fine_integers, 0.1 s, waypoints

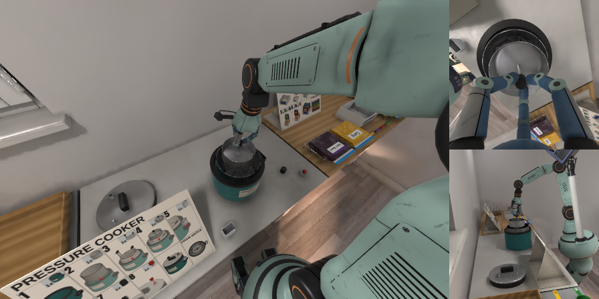R 416 57 1109, 14 9 -99, 77 -64 5, 15, tips 0 -19 146, 10 6 145, -15 7 146. Base. Camera 50 194 1511, 63 -14 -76, -21 -98 0
41564,5664,110907,-28123,-13314,-2638,1523,0,-1914,14617,986,571,14488,-1451,746,14598,0,0,0

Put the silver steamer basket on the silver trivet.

41455,5657,108753,-28113,-13320,-2931,123,-100,-574,14000,379,91,14095,-217,-597,13698,-73,-43,4
